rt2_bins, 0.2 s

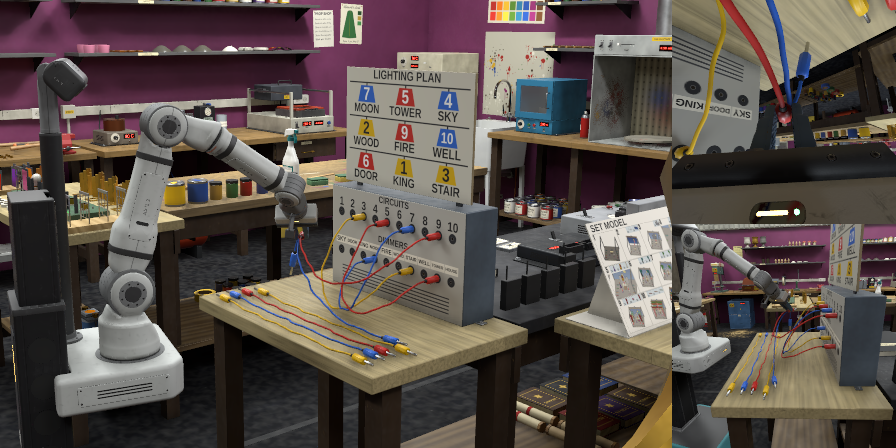R 575 156 1038, 38 61 -69, -87 48 -6, 17. Base. Camera -300 -2013 1587, 40 89 -22, 91 -41 0

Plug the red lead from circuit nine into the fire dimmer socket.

0 128 136 97 127 127 154 255 128 128 128
